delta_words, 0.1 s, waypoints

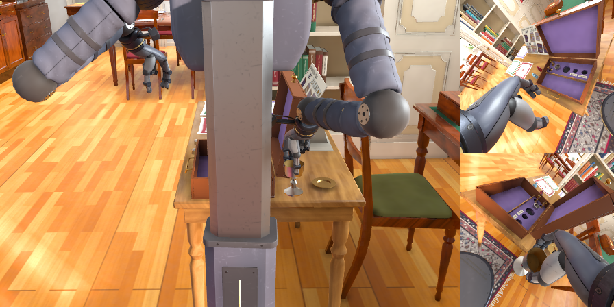R 171 570 1263, 0 100 -1, -14 1 99, 52, tips 14 10 124, 24 77 126, 6 79 125, -10 43 56, -22 42 51. L -224 365 1400, 0 100 0, -57 0 -82, 52, tips 15 -13 125, 23 -81 126, 6 -80 125, -10 -40 66, -22 -39 59. Base. Camera 742, -1 39 92, 100 2 0

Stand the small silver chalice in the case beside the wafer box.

R left 9 cw 2 close 14t500518498i499490499m500491498r500499500l500500500 L right 1 tipaway 0t500501500i501500500m500500500r500500500l500500500 B500500500
